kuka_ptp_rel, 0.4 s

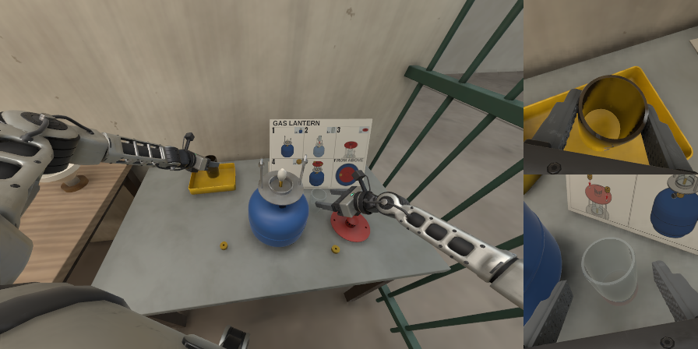R joints 49 35 -74 73 -85 27 -44, 560 -91 97, 42 65 -63, 84 -55 0, 80. L joints 81 52 -129 65 -129 -4 53, 606 404 108, 73 -16 -66, -21 -98 0, 57. Torso joints 452. Base. Head 17 45. Camera 118 24 607, 68 20 -71, 29 -96 0

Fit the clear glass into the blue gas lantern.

R: PTP_REL {A1 -0.47, A2 -7.10, A3 0.83, A4 -9.13, A5 1.61, A6 -0.07, A7 -5.08}
R: GRIP(76.1)
L: PTP_REL {A1 -5.57, A2 -2.27, A3 3.29, A4 -5.03, A5 0.81, A6 -1.97, A7 -1.66}
L: GRIP(52.6)
